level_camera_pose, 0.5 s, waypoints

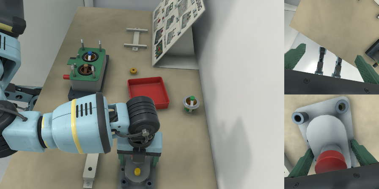R 21 639 318, 0 100 0, 100 0 -5, 81. L -217 428 1009, 0 100 0, 34 0 -94, 110. Base. Camera 661, 4 75 66, 100 -5 0
R505660330500600500600500495081 L446607502500600500534500406110 B500500500

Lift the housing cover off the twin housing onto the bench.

R505653330499600500600501495082
